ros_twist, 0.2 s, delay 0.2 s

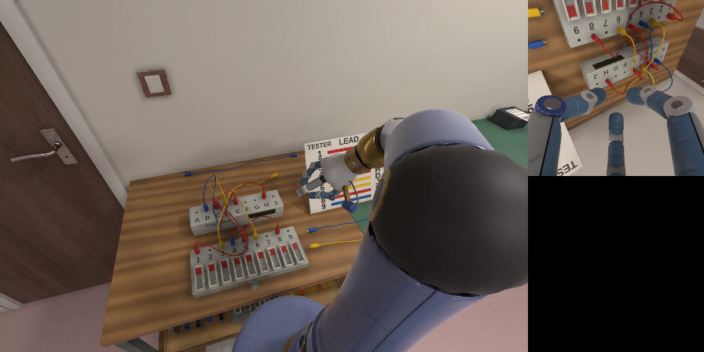R 401 -90 1050, 36 47 -81, 48 64 59, 27, tips 0 -21 146, 19 11 146, -19 11 147. Base. Head -15 44. Camera 20 130 1509, 70 -19 -69, -26 -97 0

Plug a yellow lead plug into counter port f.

twist: {linear: {x: 0.043, y: 0.007, z: 0.000}, angular: {x: 0.00, y: 0.00, z: 0.00}}
gripper: {position: 0.026}
thumb: {thumb_x: 0.000, thumb_y: 0.000, thumb_z: 0.000}
index: {index_x: 0.000, index_y: 0.000, index_z: 0.000}
middle: {middle_x: 0.000, middle_y: 0.000, middle_z: 0.000}
cmd_vel: {linear: {x: 0.000, y: 0.000}, angular: {z: 0.00}}
head: {pan: 0.00, tilt: 0.00}
